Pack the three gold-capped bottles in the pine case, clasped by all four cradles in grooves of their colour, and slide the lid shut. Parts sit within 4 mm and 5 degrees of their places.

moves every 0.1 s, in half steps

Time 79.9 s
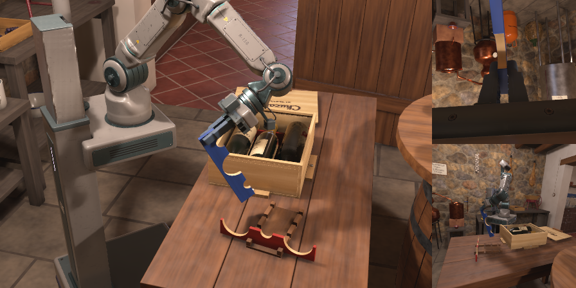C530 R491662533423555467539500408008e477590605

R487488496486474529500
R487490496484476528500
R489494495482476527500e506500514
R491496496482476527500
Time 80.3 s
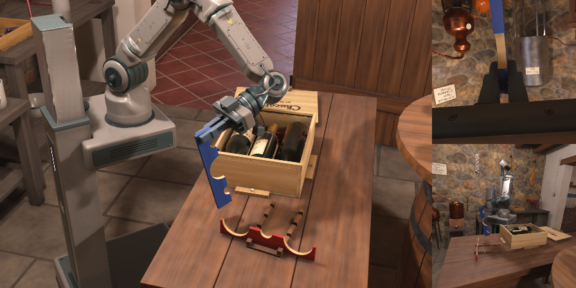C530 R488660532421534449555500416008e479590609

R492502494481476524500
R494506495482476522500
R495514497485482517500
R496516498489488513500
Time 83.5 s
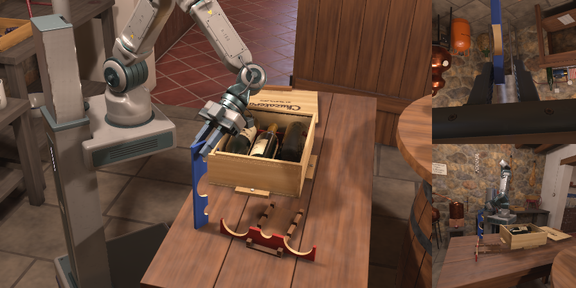C530 R487669531444561444571500429024e466581611

R504504502529500472500
R502504501530500470500
R501502503530500470500e453484486
R503502504530500470500
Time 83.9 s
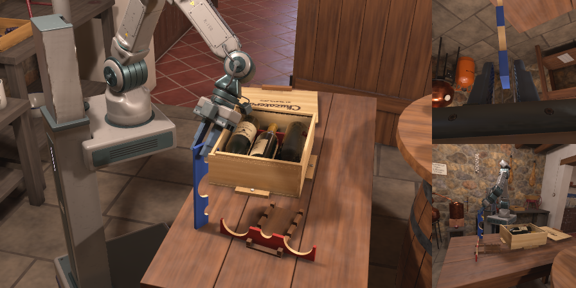C530 R487670531458581458571500429024e458578609

R503502504530500470500
R503502504528500471500
R504500502528500471500
R503502504529500472500
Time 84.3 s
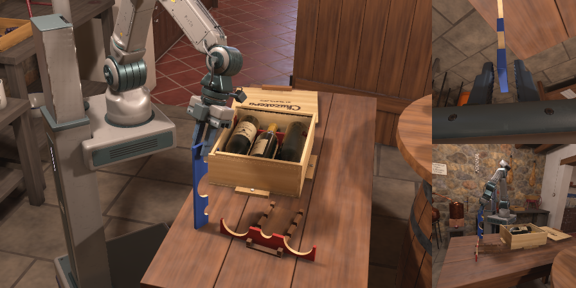C530 R488670532476594476571500429024e451577606

R504502502530500470500
R503500504530500470500
R503500504530500470500
R503502504528500471500
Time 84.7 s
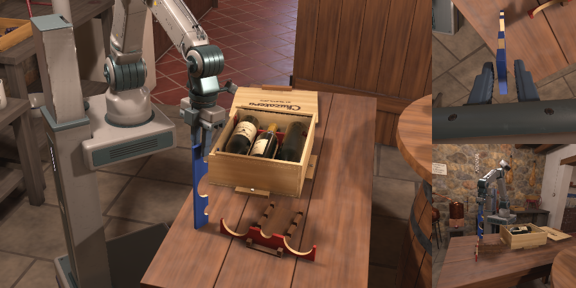C530 R488670532493600494571500429024e445577602

R502506501528500471500
R502506501530500470500
R500506500530500470500
R502508501530500470500
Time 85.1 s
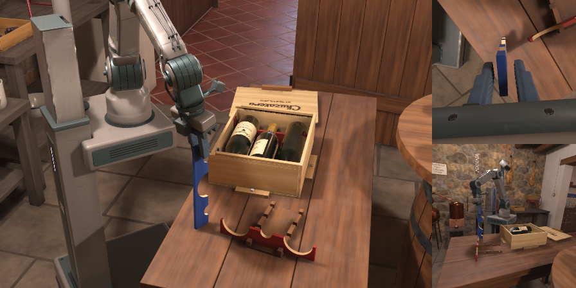C530 R489672532516597516571500429024e440580594

R501510503529500472500
R501510503529500472500
R500510500528500471500
R500512500528500469500
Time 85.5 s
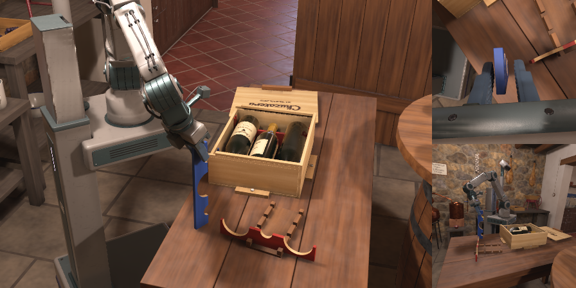C530 R489673533532589533571500429024e434586585

R498514499530500470500
R498514499530500470500e462548446
R498514499529500472500
R498514499529500472500
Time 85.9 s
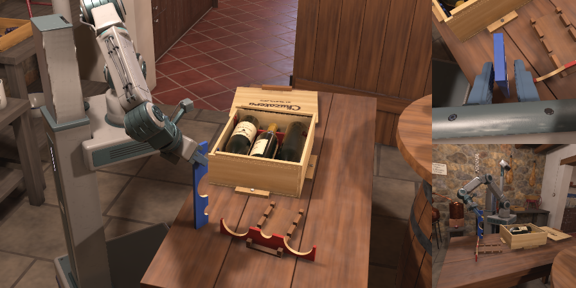C530 R489676533549572549571500429024e428595574

R498516499529500472500
R497518496528502471500
R496520498528500471500
R497524496522500477500
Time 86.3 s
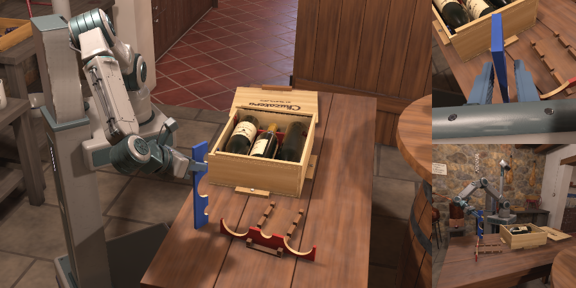C530 R488680532563547562571500429024e422606565

R495530496516500486500
R495524496
R496514498
R500504500500500500500
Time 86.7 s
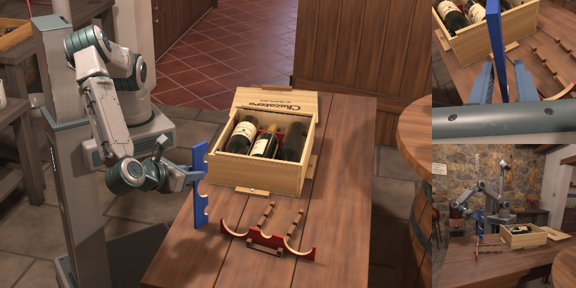C530 R487684531565538565571500429024e420613560

hold
R502500501500500500476
hold
hold
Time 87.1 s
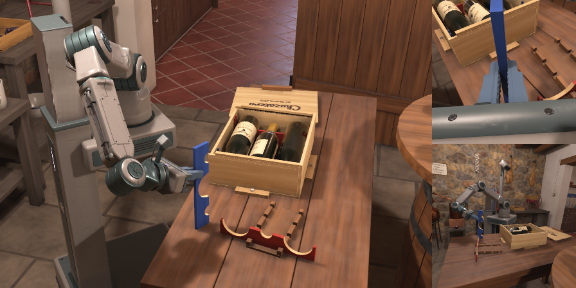C530 R488685531565538565571500429008e420613560

hold
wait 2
R499486502501500503500
R501474503503498508500
R506474510506496519500
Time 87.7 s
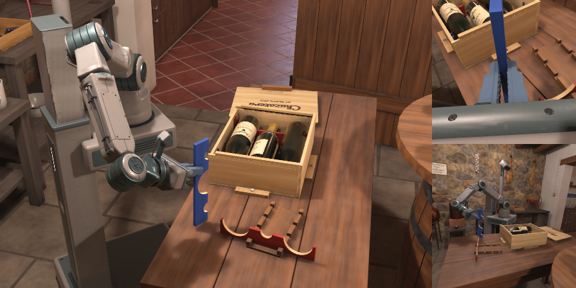C530 R488681532563540566571504430008e421612561

R514486516510494529500
R523496522511492537500
R527500527509492540500
R532504531507494539500
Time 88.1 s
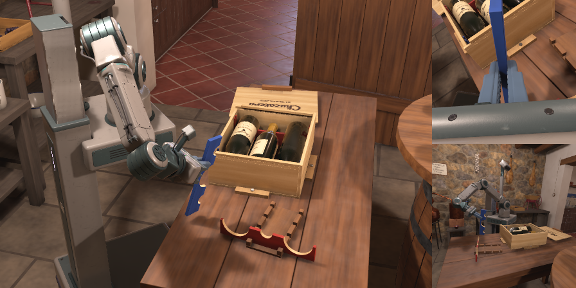C530 R492681536549549572570527434008e430609563

R533506532505496540500
R534508535503498539500
R536508536500498540500
R535510537498498539500
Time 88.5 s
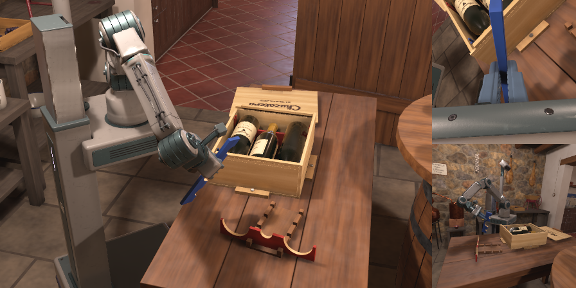C530 R499682543532559574561547436008e441606567

R535510537496498540500
R535510537496500540500
R534508539494502539500
R535508537490502538500
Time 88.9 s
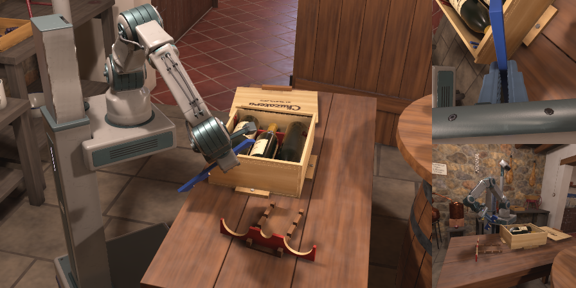C530 R506684551515568571546559434008e452603572

R534508539489502537500
R532508538488504539500
R533506536486506538500
R533504536482506536500
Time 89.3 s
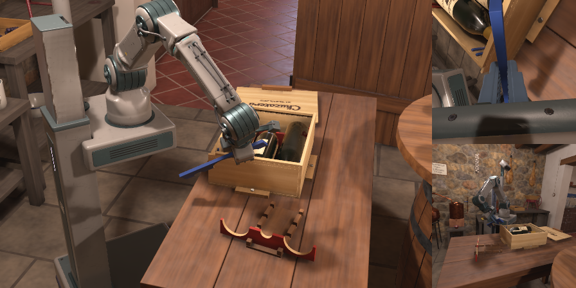C530 R512686557500575566530563428008e462601579

R533504536481506533500
R533504536480506532500
R534502535478506531500
R534500535474508530500
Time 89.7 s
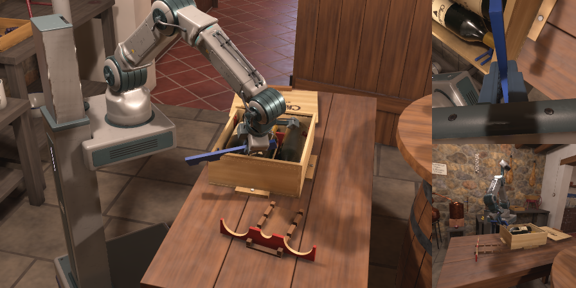C530 R519686564484582555512557419008e471599587

R534500535472508529500
R534498535472510526500
R537498534470510525500
R537498534467510522500
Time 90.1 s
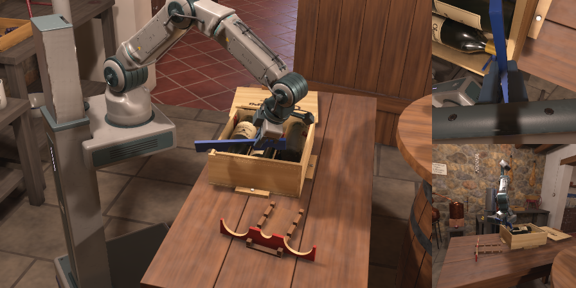C530 R527686572470588537496537407008e480598597

R537498534466510519500
R535498533465512516500
R534498530464512514500
R534500530463512511500
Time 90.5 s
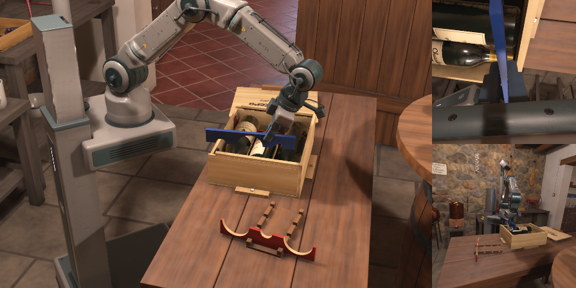C530 R535686579462591518485513402008e486597608

R532504529464512509500
R528510525466512506500
R523516520467512504500
R514518512473510500500
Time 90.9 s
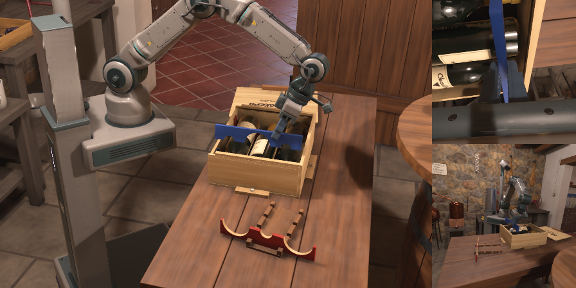C530 R540688583459591499476489403008e491597617

R508518506480506499500
hold
R500504500
R500500500500500500500
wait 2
R499502502
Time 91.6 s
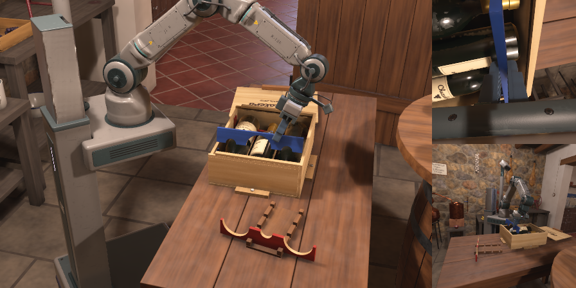C530 R541690584460591494475483405008e493597620

R497506501499500502500
R496510503
R497512501
R499512502
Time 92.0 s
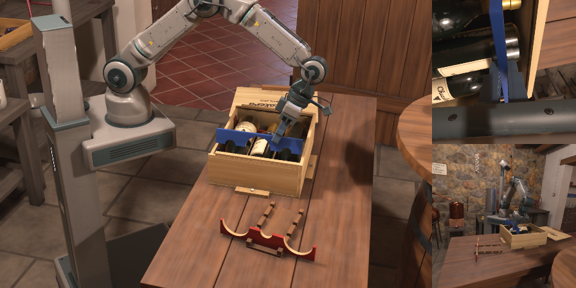C530 R540692584459591494475482405008e493598621

R500512500
R502512501
R501512498500502500500
R503512499
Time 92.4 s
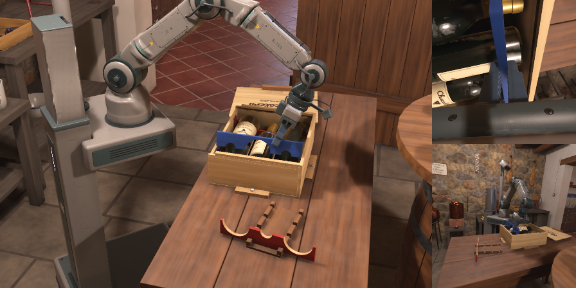C530 R540694584459591494474482405008e494599620

R501512498
R500512500
R500512500
R500510500
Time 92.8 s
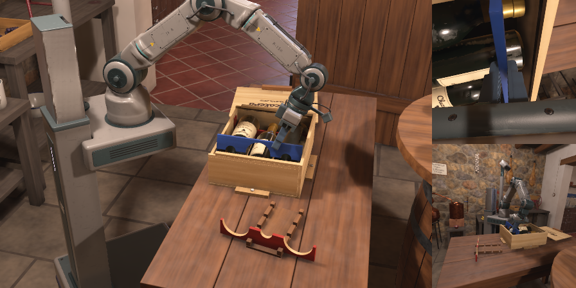C530 R541697584459591494474482405008e495600620

R501508503
R500506504
R500504504
R500504504502500501500
